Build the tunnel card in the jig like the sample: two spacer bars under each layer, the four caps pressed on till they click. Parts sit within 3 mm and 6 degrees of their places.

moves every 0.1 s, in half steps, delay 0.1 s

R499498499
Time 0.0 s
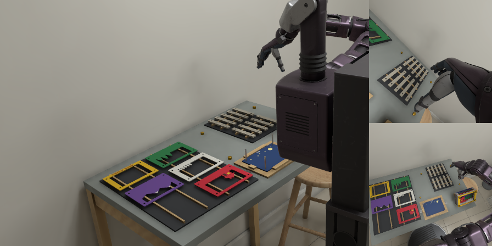C525 R563647659500600500427500568081t513490603i518589604m503590605r489590602l476588586e643617622

R499494499
R496480499e500482500
R496464499e499466501
R497450497e499454501
R497446497e500452500
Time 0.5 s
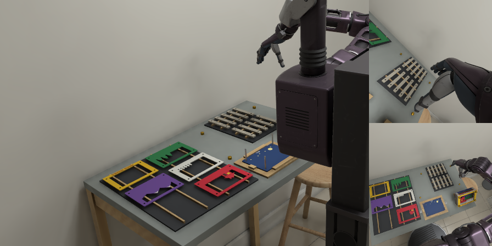C525 R563642659500600500427500568081t513490603i518589604m503590605r489590602l476588586e643613622

R497448500e500454500
R497456500e500460500
R499470499e501468501
R499486499e503482500
hold
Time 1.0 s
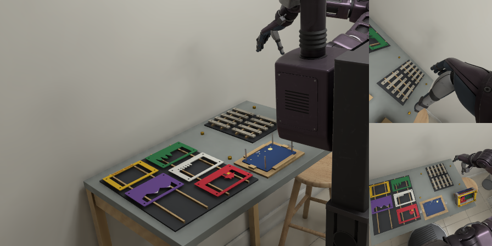C525 R563631659500600500427500568081t513490603i518589604m503590605r489590602l476588586e643602622

hold
hold
hold
B500500502
B498501512
B496502530
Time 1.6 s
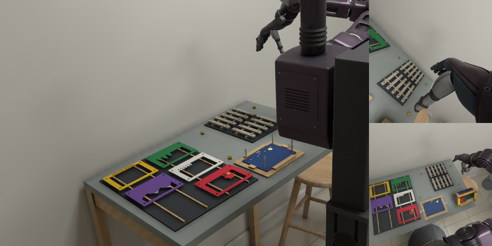C525 R563631659500600500426500568081t513490603i518589604m503590605r489590602l476588586e643601622

B494503547
B493504555
B493504553
B495503542
B497501523
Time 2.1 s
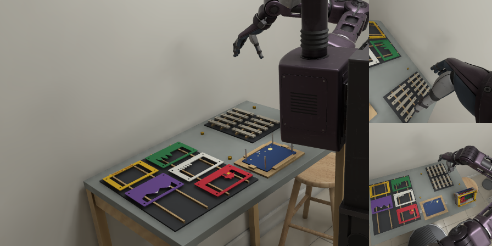C525 R541631651500600500416500554081t513490603i518589604m503590605r489590602l476588586e627601628

hold
hold
hold
hold
hold
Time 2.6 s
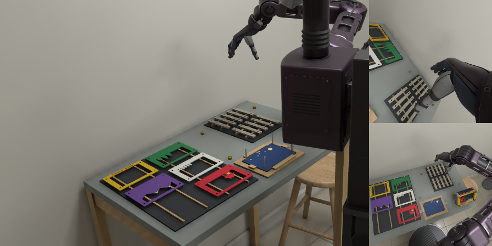C525 R538631650500600500415500552081t513490603i518589604m503590605r489590602l476588586e623601629

R497500499
R498504501498504501500
R500512504496508500500
R501520509491512501500e499514503
R500528512488518500500e499524506
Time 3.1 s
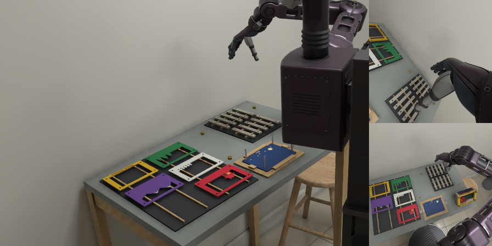C525 R538632650500600498417501555081t513490603i518589604m503590605r489590602l476588586e623601629

R500538514485522503500e499528506
R498548516482526502500e499530506
R495554515482528502500e494532509
R492562513481530500500e487534509
R488568510480532499500
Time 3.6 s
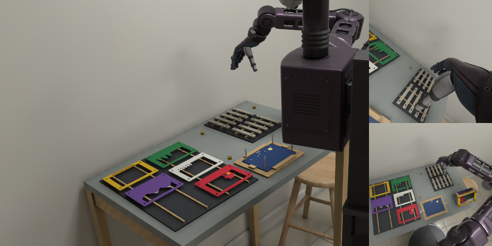C525 R538644654495598483431509572081t513490603i518589604m503590605r489590602l476588586e622609631

R483574506479534497500e478538514
R479576504482534498500e471538514
R474578500485532495500e467536515
R472574497488532493500e460526516
R470570498490532492500e456512517
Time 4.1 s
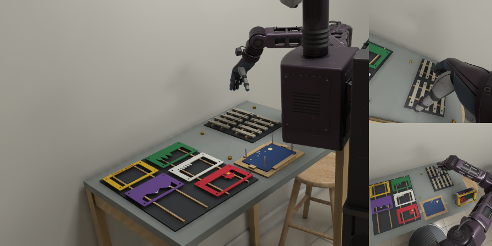C525 R533664655491594468455524586081t513490603i518589604m503590605r489590602l476588586e615619634

R472566497493530490500e450510515
R474562500500528488500e448506515
R476554504506526487500e451500513
R479544509510524489500e450496511
R484536513512522490500e452488510
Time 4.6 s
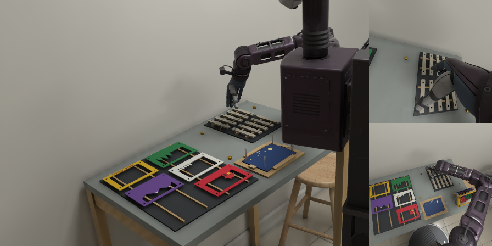C525 R526681656491595469482529594081t513490603i518589604m503590605r489590602l476588586e602621638

R489526519516522492500e459486507
R492516524519520492500e461480506
R497508525522518493500e467478505
R500500529522516493500e469478503
R501496528518514495500e473480503
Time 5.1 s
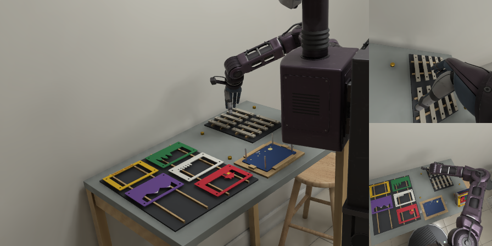C525 R523686663493599486501514599081t513490603i518589604m503590605r489590602l476588586e591617640

R503494527518510498500
R502494522516508499500
R504494517511506498500
R501494509506504498500
R501496502
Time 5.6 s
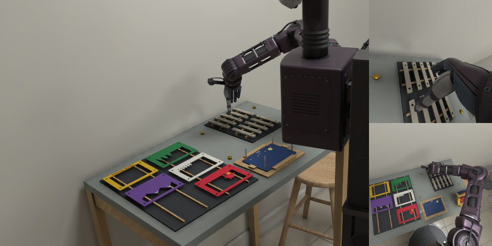C525 R524685670495600499509501600081t513490603i518589604m503590605r489590602l476588586e587615640

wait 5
R500498496
hold
hold
R488506503501514502500t500502501i500498501m500498500r500498500l500498501
R478514510501528502500t500512501i500488501m500488500r500488500l500491504
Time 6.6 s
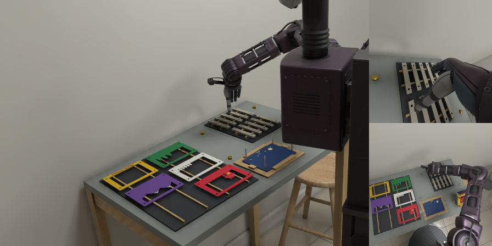C525 R524684670495600500511500599081t513490603i518589604m503590605r489590602l476588586e587615640

R474520512500534500500t500511501m500488500r500488500e438504497
R477520512501534497500t500513500i500489500m500488500r500489500e434496493
R479516511502534499500t500511500i500490500m500488500r500488500l501489503e437498491
R480514510500534500500t500512500i500489500m500488500r500488500l501482502e437500488
R482516509500534500500t500513500i500489500m500488500r500488500l500484501e441508486
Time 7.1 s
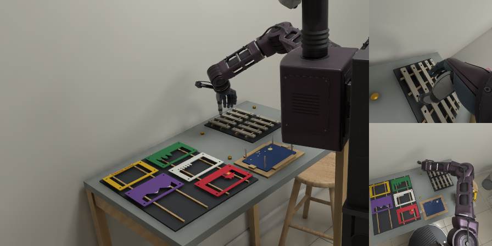C525 R518690674495600502540500592051t513507605i518571606m503571605r490571602l477574591e572615639

R482516509502534499500t500511500i500489500m500488500r500488500l500489500e439512483
R482518509502534499500t500509500i500494500m500495500r500495500e439520480
R479518509501534502500t500503500i500494500m500495500r500494500e440524477
R481524508501534502500t500503500m500497500r500497500l500499500
R485526507500532500500t501510498i500493499m500496499
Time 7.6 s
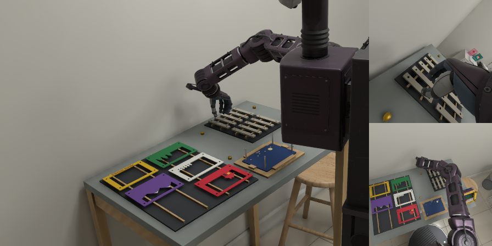C525 R513695677496600503567500575025t513520605i518558606m503558605r490558602l477559592e556619634

R492518503500520500500t500501500i500498500m500499500
Rt500499500
Ri500502500
Rt500499500
hold
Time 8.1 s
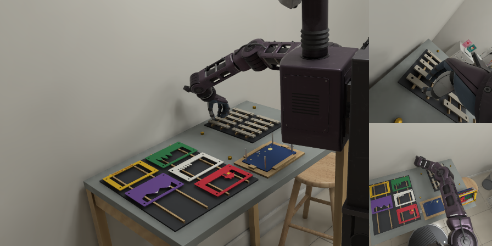C525 R511698678496600503575501566021t513522604i518556605m503557605r490557602l477558592e548625630

hold
R502514499502500499500
R502530499
R502534499
R501528497
R501516497
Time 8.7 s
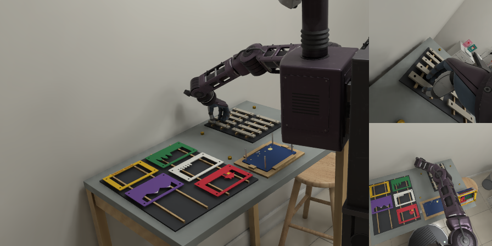C525 R511703678497600504575500566021t513523604i518556605m503557605r490557602l477558592e547629628

hold
hold
Rt500505500i500495500m500495500r500494500l500495500
hold
Ri500495500m500495500r500494500l500495500
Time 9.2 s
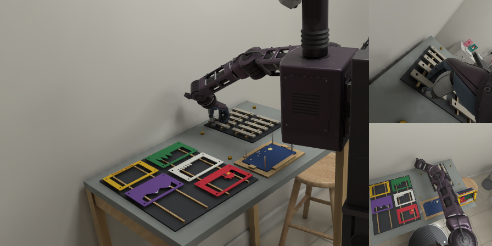C525 R511705678497600504575500566019t513524604i518555605m503555605r490555602l477557592e546631627

Rt500499500i500495500m500495500r500494500l500495500
Rt500502500i500499500m500499500l500495500
Rt500508498i500498499m500500499r500499499
Rt501514496i500496498m500500499r500499499
Rm500499499
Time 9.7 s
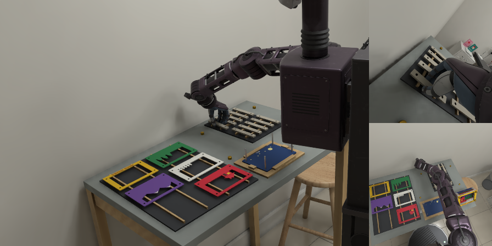C525 R511705678497600504575500566013t513525605i518551606m503551605r489548603l476549592e546631627

R503494498t500511497i500494498m500497499r500499500l500498500
R513474499i499493498m500496499
R525452503
R553444508500496500500t499510497m500497499r501498499
R577446512500494500500e587442546
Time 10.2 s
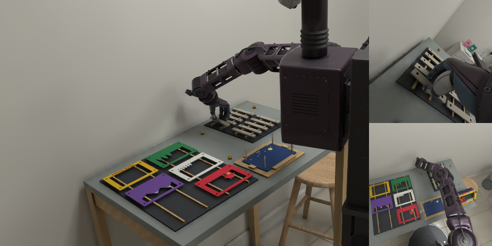C525 R514701679497600504575500566012t514527604i517552605m503551605r489549603l476547592e550626630

R590452513500494500500e599448538
R590456513500494500500e599458528
R591458512499492498500
R591460512497492499500
R592460514500494500500e602476503
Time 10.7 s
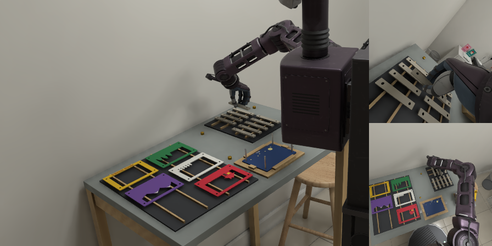C525 R536688683496600504571499571012t513527604i517552605m503551605r490549602l476547592e576613640

R592460514500494500500e598476496
R587462513500494500500e592482491
R577466512500496500500e578488488
R549478506e548492490
R517492501499498498500
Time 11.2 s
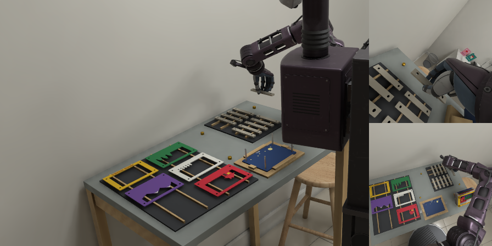C525 R559679687496600504567500575012t513527604i517552605m503551605r490549602l476547592e601608638

hold
hold
hold
hold
B498502500
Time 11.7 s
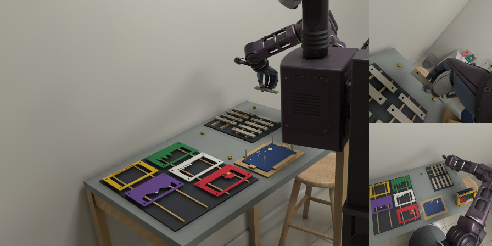C525 R561678687496600503566500575012t513527604i517552605m503551605r490549602l476547592e603608638

B494509500
B488520500
B481531500
B475540500
Rt498510497r499500500 B470547500
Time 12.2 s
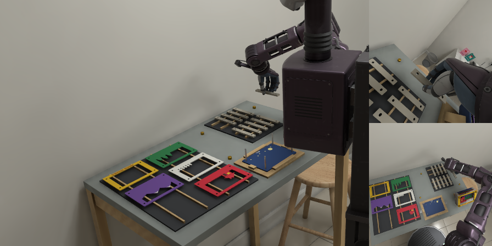C525 R561678679496600503566500575012t513527604i517552605m503551605r490549602l476547592e603608629

B468552500
B466554500
B465555500
Rr501498499 B466553500
B469550500
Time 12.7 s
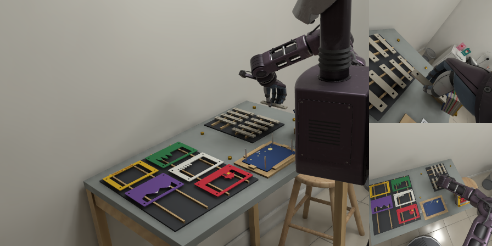C525 R562678645496600503566500575012t512527604i517551605m503551605r489550603l476547592e604608596

B473544500
B477536500
B482528500
B489517500
hold
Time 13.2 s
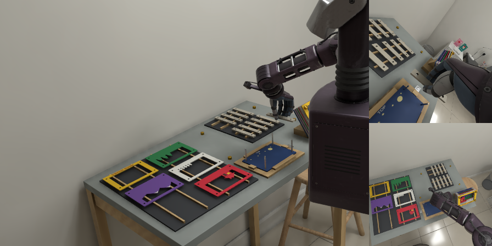C525 R562677619496600503566500575012t512527604i517551605m503551605r490550602l476547592e604608570

hold
hold
R499528503 B500501500
R499550503e484524505
R500560504e478532507
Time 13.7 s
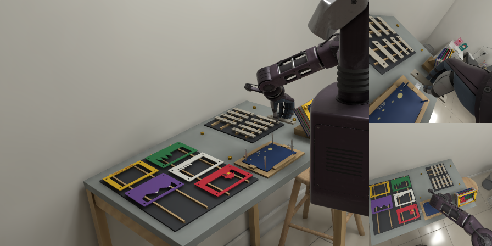C525 R563680618496600503566500575012t512527604i517551605m503551605r490550602l476547592e603608569

R502558506e482528505
R500536504e488518503
R500512500
hold
hold
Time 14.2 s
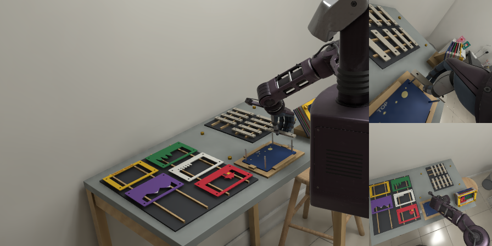C525 R563692619496600503566500575012t512527604i517551605m503551605r490550602l476547592e599614569

hold
R501504494503506501500t500510497r500499500
R501510490503510501500
R501514490502508499500
R500512496500504500500
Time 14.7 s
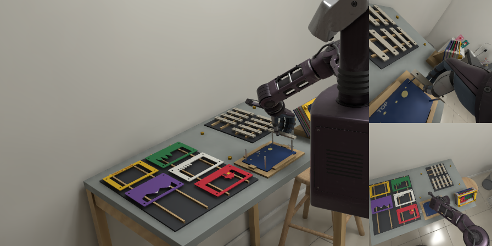C525 R563693618496600504569499573012t512527604i517551605m503551605r489550603l476547592e599614569

hold
hold
R501500497
hold
R501502497
R501518497
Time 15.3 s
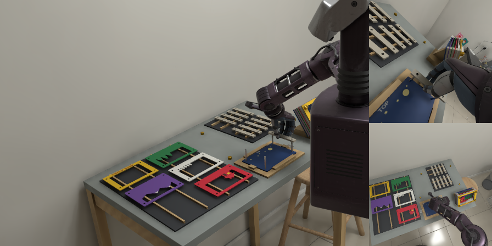C525 R563695618496600504570500571012t512527604i517551605m503551605r489550603l476547592e598615570

R501536497
R499544498e481524500
R501542497e484526501
R501526497
hold
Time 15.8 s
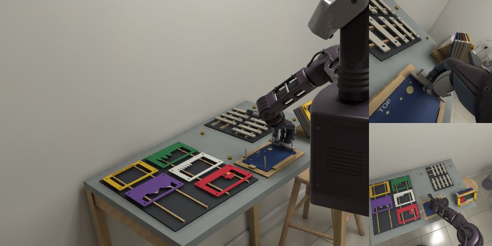C525 R563703618496600504570499571012t512527604i517551605m503551605r489550603l476547592e594619570

hold
hold
Rt501505498i500497499m500498499
Rt500501500i500499500m500499500r500499500
Rt500498500i500502500m500502500r500502500l500502500
Rt499496500i500504500m500505500r500505500l500505500
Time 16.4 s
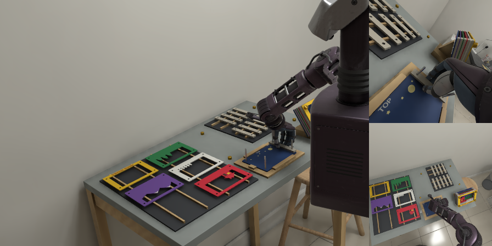C525 R563704618496600504570499572013t513526604i517552605m503551605r489550603l476547592e594620570

Rt500497500i500504500
Rt500498500
hold
Rm500502501
R501484497
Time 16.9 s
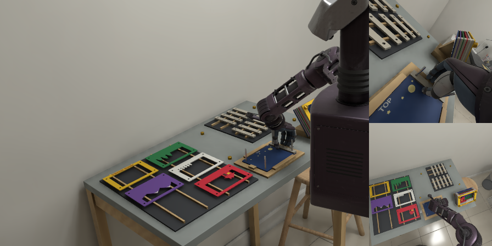C525 R563704618496600504570499572020t512522604i517556605m503555605r489555603l476552592e594620570

R501458497
R499432498r500503500l500507500
R501416497r500502500
R501410497
R499414498m500499500
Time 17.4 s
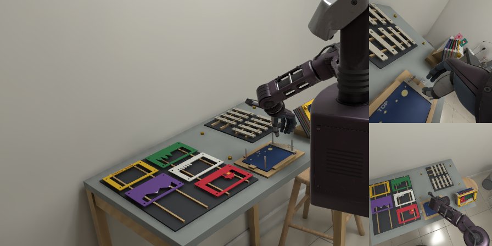C525 R563690618496600505570500571021t512522604i517556606m503557606r489557603l476558592e600616569

R498434501e502450496
R499464498e493460500
Re497484499
hold
hold
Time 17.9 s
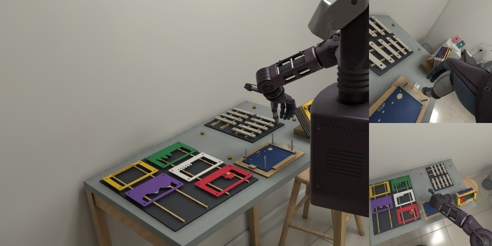C525 R563679618496600504570500572021t512522605i517556606m503556606r489557603l476559592e603607568

hold
R499498498
B503495500
B508486500
B515475500
B522466500
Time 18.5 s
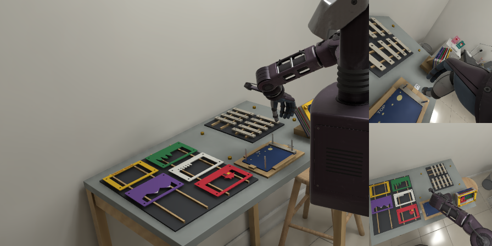C525 R563678620496600505570499572021t512522605i517556606m503556606r489557603l476559592e603608571

B527458500
B531452500
B533448500
B534445500
B534445500
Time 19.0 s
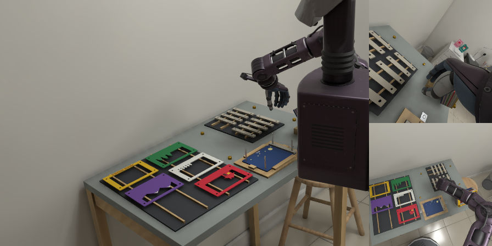C525 R563679648496600504570500571021t512522605i517556606m503556606r489557603l476559592e602608598

B533448500
B531453500
B526459500
B521467500
B515476500
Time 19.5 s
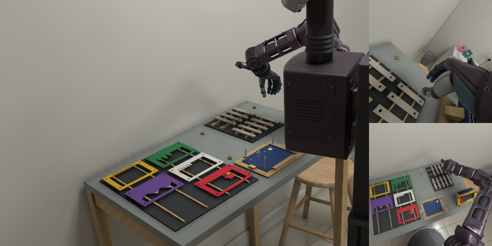C525 R562679680496600504570500571021t512522605i517556606m503556606r489557603l476559592e601608630

B508487500
hold
hold
hold
hold
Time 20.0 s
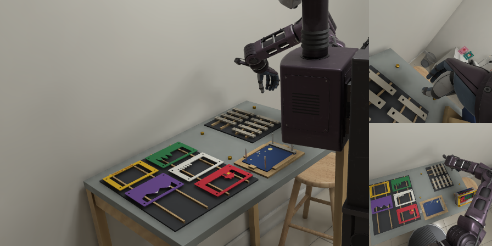C525 R562678687496600504570500571021t512522605i517556606m503556606r489557603l476559592e602607638

hold
hold
hold
hold
R472508497
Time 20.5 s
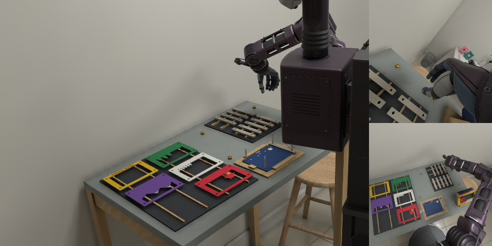C525 R562679687496600504570500572021t512522605i517556606m503556606r489557603l476559592e601608638

R442520495500502500500
R419528493499504498500
R408532490500504500500
R405534490500504500500
R405536490500504500500
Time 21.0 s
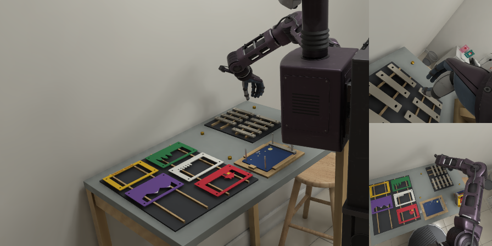C525 R544685686497600504572500570021t512522605i517556606m503556606r489557603l476559592e584608640

R405538490500504500500e393536481
R408540490498504501500e393542471
R418540491
R434538493501502502500
R463524495
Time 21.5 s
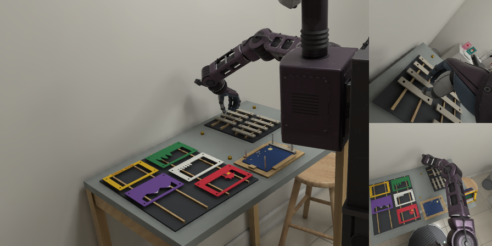C525 R521696684497600503574500567021t512522605i517556606m503556606r489557603l476559592e556618634

hold
hold
hold
hold
hold
R501514497
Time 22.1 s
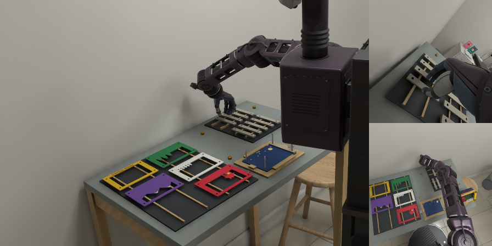C525 R518698684496600504574500567021t512522605i517556606m503556606r489557603l476559592e551623631

R502530496500502500500
R502534496
R501528497502502499500
R501516497
hold
